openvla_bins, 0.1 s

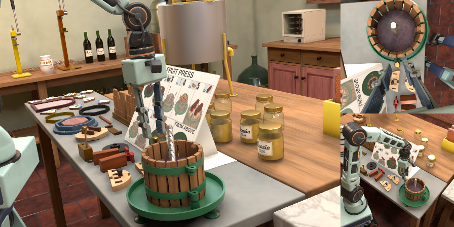R -43 36 1024, 14 96 25, -76 27 -60, 33. Base. Camera 493, -9 -96 -27

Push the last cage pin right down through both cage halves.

125 125 133 128 128 128 69 128 128 128
